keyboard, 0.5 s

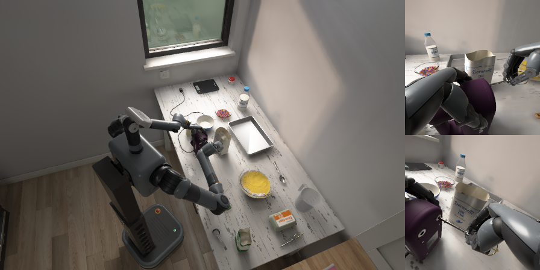R 158 1397 988, -18 95 25, 81 -1 59, 0, tips 17 35 122, 24 56 125, 6 47 122, -13 48 120. L 64 1405 1084, 34 80 -49, -84 2 -55, 81, tips 17 1 124, 28 -96 125, 6 -96 125, -17 -91 121. Base. Camera 1552, 5 78 62, 100 -6 0

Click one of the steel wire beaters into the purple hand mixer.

R> a10 r2 w14 L> s1 x15 B 0 0 -0.1
